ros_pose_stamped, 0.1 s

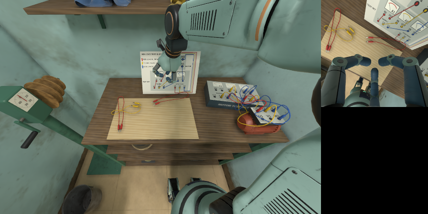R 484 182 1191, 31 13 -94, 4 -99 -12, 19, tips 0 -17 133, 15 9 133, -15 9 133. Base. Camera 46 209 1521, 60 -1 -80, -1 -100 0
pose: {position: {x: 0.4841, y: 0.1816, z: 1.1911}, orientation: {x: -0.986, y: -0.010, z: -0.157, w: 0.063}}
gripper: {position: 0.0195}
thumb: {thumb_x: 0.0000, thumb_y: -0.0172, thumb_z: 0.1331}
index: {index_x: 0.0155, index_y: 0.0092, index_z: 0.1326}
middle: {middle_x: -0.0155, middle_y: 0.0093, middle_z: 0.1326}
base: {forward: 0.0000, left: 0.0000, turn_left: 0.000}

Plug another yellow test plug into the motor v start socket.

pose: {position: {x: 0.4904, y: 0.2405, z: 1.1743}, orientation: {x: -0.985, y: 0.022, z: -0.137, w: 0.102}}
gripper: {position: 0.0193}
thumb: {thumb_x: 0.0000, thumb_y: -0.0171, thumb_z: 0.1331}
index: {index_x: 0.0159, index_y: 0.0093, index_z: 0.1331}
middle: {middle_x: -0.0159, middle_y: 0.0093, middle_z: 0.1331}
base: {forward: 0.0001, left: 0.0000, turn_left: 0.000}
